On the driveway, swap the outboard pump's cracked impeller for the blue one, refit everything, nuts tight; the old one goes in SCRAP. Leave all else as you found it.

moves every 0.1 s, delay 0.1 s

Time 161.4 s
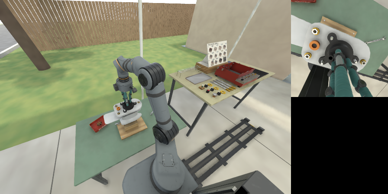C542 R467632379499600500496500600028e507551336

R500517500
R500519500
hold
hold
R500516500
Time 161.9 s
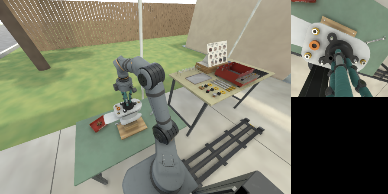C542 R467632379500600500496500600028e506551336

R500513500
R500509500
R500505500
R500502500
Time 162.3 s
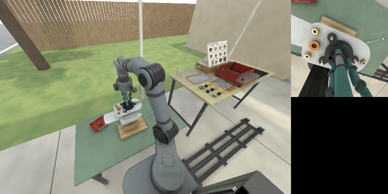C542 R468632379500600500496500600028e507551335

R500500500500500500520
hold
hold
hold
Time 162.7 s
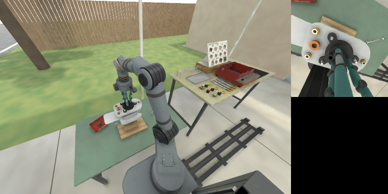C542 R468632378500600500496500600039e507551334

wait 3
R500500500
hold
hold
R500494500
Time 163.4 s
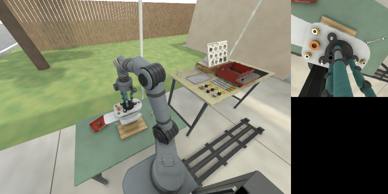C542 R468632378500600500496500600048e507551334

R500488499500502500504
R500486498500508500500
R499487497499514500500
R497491493499517500500
